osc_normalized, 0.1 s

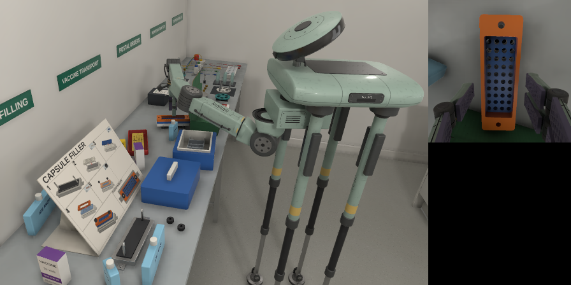R 596 -533 101, 0 0 -100, 9 -100 0, 64. Base. Camera 585 1128 820, -12 -87 -48, -99 10 6

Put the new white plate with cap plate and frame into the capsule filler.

[0.001, 0.000, -0.002, 0.005, -0.010, -0.003, -0.06, 0.000, 0.000, 0.000]
